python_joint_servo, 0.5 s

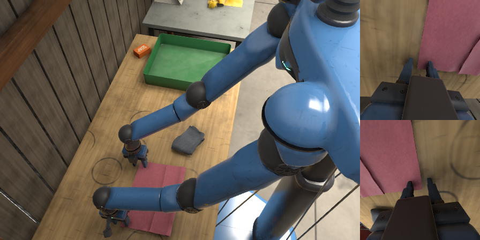R joints -23 37 28 2 -70 -68, 536 -11 18, -10 0 -99, 99 0 -10, 38. L joints 4 24 50 0 -81 -94, 535 249 18, -11 0 -99, -99 0 11, 38. Torso joints 812. Base. Camera 223 586 1222, 13 -58 -81, -98 -21 0
right.servo_j([-0.405, 0.641, 0.497, 0.042, -1.229, -1.184])
right.gripper.move(0.038)
left.servo_j([0.071, 0.422, 0.879, -0.005, -1.408, -1.638])
left.gripper.move(0.038)
torso.move(0.812)
base.move(0.000, 0.000, 0.000)

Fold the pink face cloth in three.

right.servo_j([-0.410, 0.644, 0.469, 0.042, -1.206, -1.183])
right.gripper.move(0.011)
left.servo_j([0.073, 0.419, 0.866, -0.005, -1.394, -1.639])
left.gripper.move(0.010)
